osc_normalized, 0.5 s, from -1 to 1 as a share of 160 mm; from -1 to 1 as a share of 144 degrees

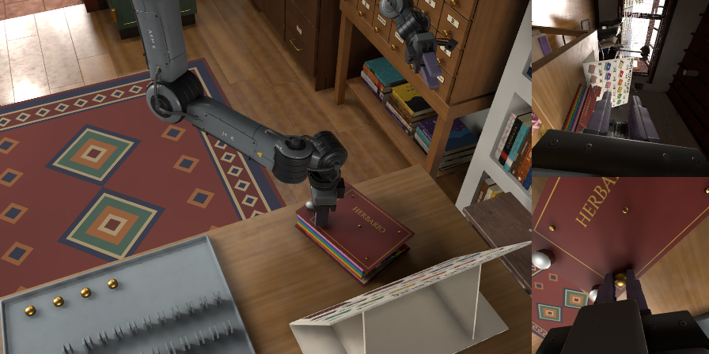R 392 -175 76, 0 0 -100, 64 -76 0, 20. L 430 260 226, 68 -73 -8, -2 -13 99, 29. Base. Camera 801 -876 1081, -43 53 -73, 79 62 -2

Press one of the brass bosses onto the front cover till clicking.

[0.001, 0.001, -0.019, -0.001, 0.000, 0.001, 0.25, 0.000, 0.000, 0.000, 0.000, 0.000, 0.000, 0.39, 0.000, 0.000, 0.000]
